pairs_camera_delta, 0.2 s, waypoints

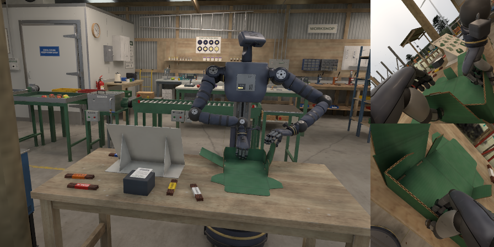R 372 216 1715, 0 92 40, -7 40 -91, 0, tips 16 39 123, 20 52 123, 4 52 122, -12 51 120, -28 54 109. L 503 124 1595, -55 83 0, 76 51 41, 52, tips 15 -13 124, 21 -81 126, 4 -81 126, -12 -81 122, -28 -83 110. Base. Camera 611, 2 -97 -23

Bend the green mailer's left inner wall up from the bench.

R: position x=-1 y=+9 z=+5 rotation rx=+0.8 ry=-0.2 rz=+0.3 thumb thumb_x=+2 thumb_y=+23 thumb_z=-11 index index_x=-1 index_y=-12 index_z=-5 middle middle_x=+0 middle_y=-2 middle_z=-1 ring ring_x=+0 ring_y=+0 ring_z=+0 little little_x=+0 little_y=+0 little_z=+0 | L: position x=+41 y=-9 z=-10 rotation rx=+0.1 ry=+0.0 rz=+0.1 grip=-2 thumb thumb_x=+1 thumb_y=-2 thumb_z=+0 middle middle_x=+0 middle_y=-1 middle_z=+0 ring ring_x=+0 ring_y=-1 ring_z=+0 | base forward=+0 left=+0 turn_left=+0.0
